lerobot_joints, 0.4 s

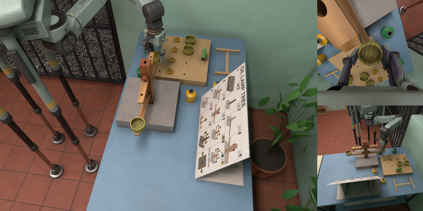R joints -52 100 78 118 76 96 72, 639 -55 168, 0 1 -100, -65 76 0, 58. Torso joints 617. Base. Camera 518 -952 1033, 8 57 -82, 98 -18 -4
{"j1.pos": -52.5, "j2.pos": 100.2, "j3.pos": 77.5, "j4.pos": 117.8, "j5.pos": 75.5, "j6.pos": 96.4, "j7.pos": 72.3, "grip.pos": 49, "t1.pos": 616.9, "forward.pos": 0.0, "left.pos": 0.0, "turn_left.pos": 0.0}

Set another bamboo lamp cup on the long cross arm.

{"j1.pos": -52.5, "j2.pos": 100.1, "j3.pos": 77.7, "j4.pos": 117.9, "j5.pos": 75.8, "j6.pos": 96.3, "j7.pos": 72.2, "grip.pos": 47, "t1.pos": 617.0, "forward.pos": 0.1, "left.pos": -0.1, "turn_left.pos": 0.0}
